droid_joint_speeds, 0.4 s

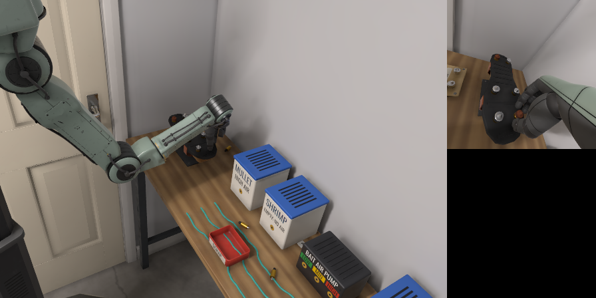R joints 22 23 91 29 -91 -48, 658 -109 120, -1 0 -100, 84 54 -1, 23, tips 20 35 149, 31 77 150, 8 77 150, -13 49 78. Torso joints 749. Base. Camera -297 -787 1014, 66 43 -62, 60 -79 9

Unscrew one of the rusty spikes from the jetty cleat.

[-0.27, -0.28, 0.43, -0.89, 0.36, 1.49, 0.81, 0.000, 0.000, 0.000, 0.000, 0.000, 0.000, 0.000, 0.000, 0.000, 0.000, 0.000, 0.000, 0.000, 0.000, 0.000, 0.000]
